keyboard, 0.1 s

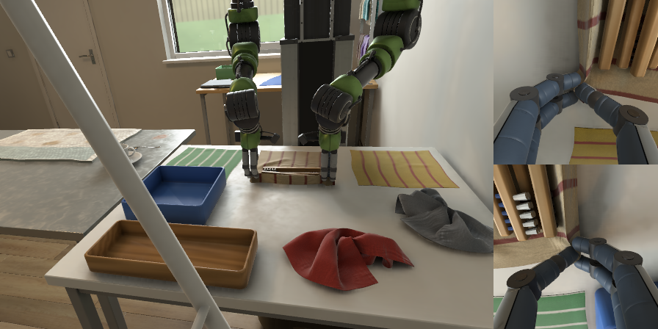R -12 421 845, -1 100 -4, -22 -4 -98, 0, tips 0 -6 145, 12 5 146, -12 4 146. L 204 421 794, -1 100 -5, 22 5 97, 0, tips 0 7 144, 12 -3 146, -12 -3 146. Base. Camera 451, -3 42 91, 100 7 0

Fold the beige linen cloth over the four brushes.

R> d1 r4 w2 k1 L> d1 r4 w2 k1
